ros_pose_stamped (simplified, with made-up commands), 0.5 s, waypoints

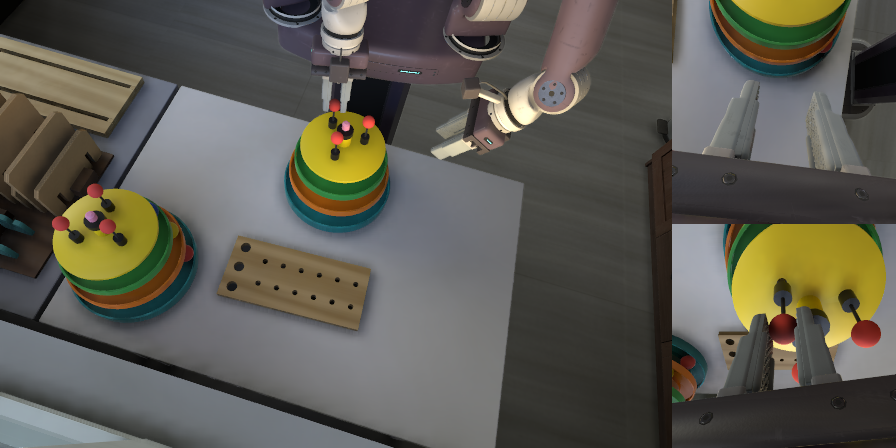R 278 -67 253, 16 2 -99, -13 99 0, 22. L 317 147 245, -8 -53 -84, -99 14 0, 40. Base. Camera 837 -24 887, -44 0 -90, -16 98 8
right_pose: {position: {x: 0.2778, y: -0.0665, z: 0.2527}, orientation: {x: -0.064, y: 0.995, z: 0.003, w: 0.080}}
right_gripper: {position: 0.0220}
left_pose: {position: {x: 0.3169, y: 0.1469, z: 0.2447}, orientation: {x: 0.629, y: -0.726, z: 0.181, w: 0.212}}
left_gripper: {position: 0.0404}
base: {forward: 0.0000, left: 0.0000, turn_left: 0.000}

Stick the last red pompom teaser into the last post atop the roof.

right_pose: {position: {x: 0.2758, y: -0.0669, z: 0.2467}, orientation: {x: -0.063, y: 0.995, z: 0.008, w: 0.083}}
right_gripper: {position: 0.0130}
left_pose: {position: {x: 0.3167, y: 0.1471, z: 0.2451}, orientation: {x: 0.630, y: -0.725, z: 0.181, w: 0.211}}
base: {forward: 0.0002, left: -0.0002, turn_left: 0.000}
